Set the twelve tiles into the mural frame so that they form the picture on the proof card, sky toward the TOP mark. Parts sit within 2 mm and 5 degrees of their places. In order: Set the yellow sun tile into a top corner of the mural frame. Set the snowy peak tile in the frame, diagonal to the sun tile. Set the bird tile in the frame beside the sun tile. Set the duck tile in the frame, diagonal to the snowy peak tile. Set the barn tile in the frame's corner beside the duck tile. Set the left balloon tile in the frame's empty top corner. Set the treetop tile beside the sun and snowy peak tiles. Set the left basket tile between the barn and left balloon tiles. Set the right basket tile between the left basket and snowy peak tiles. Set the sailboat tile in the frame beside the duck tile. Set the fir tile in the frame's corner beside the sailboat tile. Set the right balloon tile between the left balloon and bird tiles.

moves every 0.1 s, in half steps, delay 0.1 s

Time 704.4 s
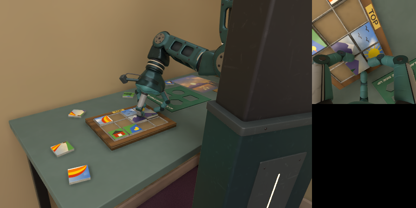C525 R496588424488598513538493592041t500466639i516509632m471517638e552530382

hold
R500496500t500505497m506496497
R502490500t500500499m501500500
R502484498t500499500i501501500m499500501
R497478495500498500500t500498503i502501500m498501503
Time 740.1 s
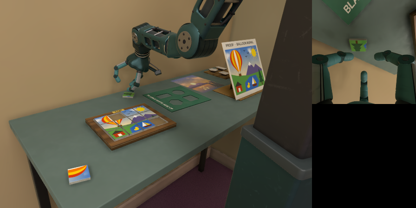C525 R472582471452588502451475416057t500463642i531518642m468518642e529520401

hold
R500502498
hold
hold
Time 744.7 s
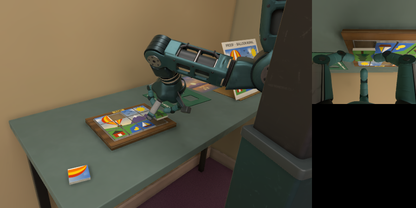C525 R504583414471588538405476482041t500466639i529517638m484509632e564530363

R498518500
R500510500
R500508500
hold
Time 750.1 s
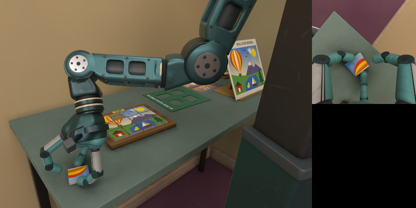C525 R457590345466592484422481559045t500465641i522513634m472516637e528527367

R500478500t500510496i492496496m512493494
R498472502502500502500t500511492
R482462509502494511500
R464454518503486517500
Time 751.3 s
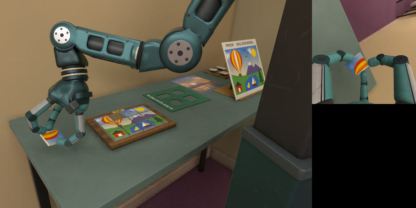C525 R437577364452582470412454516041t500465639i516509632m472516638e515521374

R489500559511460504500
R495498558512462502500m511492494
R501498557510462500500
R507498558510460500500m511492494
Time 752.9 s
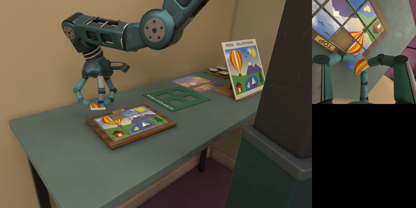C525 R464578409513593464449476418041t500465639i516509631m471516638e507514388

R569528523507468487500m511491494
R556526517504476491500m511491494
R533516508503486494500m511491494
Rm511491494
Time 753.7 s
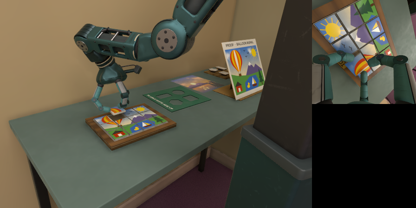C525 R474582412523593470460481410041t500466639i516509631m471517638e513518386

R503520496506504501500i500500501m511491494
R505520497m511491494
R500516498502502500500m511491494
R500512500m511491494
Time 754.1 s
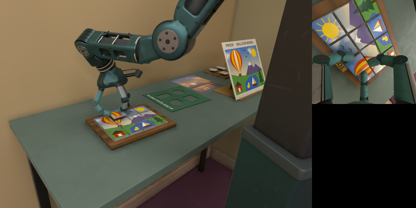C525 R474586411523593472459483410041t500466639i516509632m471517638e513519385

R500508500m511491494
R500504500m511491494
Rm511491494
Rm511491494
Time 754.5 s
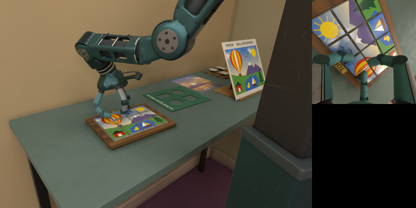C525 R474587411523593472459483410041t500466639i516509632m471517638e513519385

Rm511491494
Rt500508496m508493496
R500496500t500503499m503497499
R500490500t500499501m500500501
R500484500t500498502i501501500m499501502
R504478501t500498502i502501500m498501503
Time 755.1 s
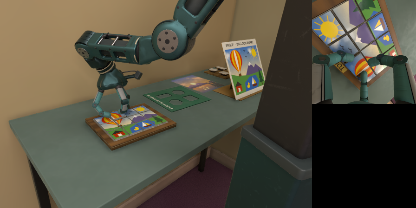C525 R474585411522593472459483410042t500465640i516509632m471517639e513519385

R515468505504500503500t500496505i508505502m495503507
R531458508507498507500t500498504i513507509m497502504
R553448510512496512500t500500501i512507509m499500500
R569444513515496515500
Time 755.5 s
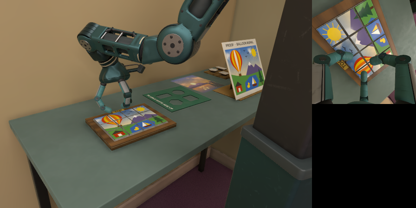C525 R479577413518596477461486409055t500462644i527516640m467519644e522523382

R571448512513496515500i504502502m501499498
R557456509512496512500
R533474506507498507500t500500499
hold
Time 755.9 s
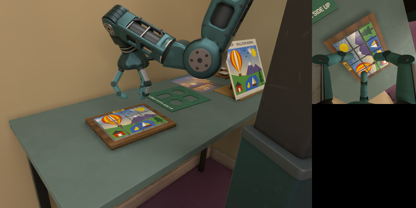C525 R490568415509599486464490407056t500463643i531518642m468518642e535528377

hold
hold
hold
hold
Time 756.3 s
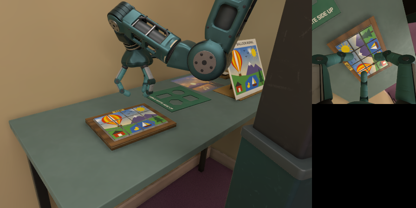C525 R491568415509599486464490407056t500463642i531518642m468518642e535528377

hold
hold
R500500500
hold
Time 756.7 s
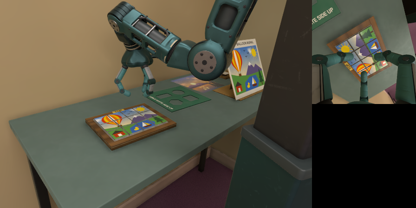C525 R491568415509599486464490407056t500463642i531518642m468518642e535528377

hold
hold
hold
hold
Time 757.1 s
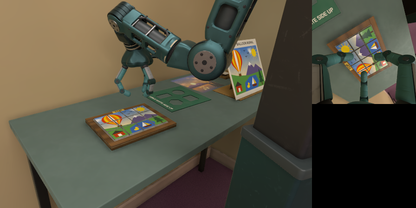C525 R491568415509599486464490407056t500463642i531518642m468518642e535528377

hold
hold
hold
hold
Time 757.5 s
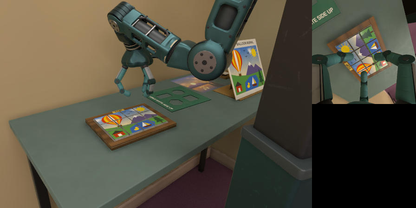C525 R491568415509599486464490407056t500463642i531518642m468518642e535528377

done
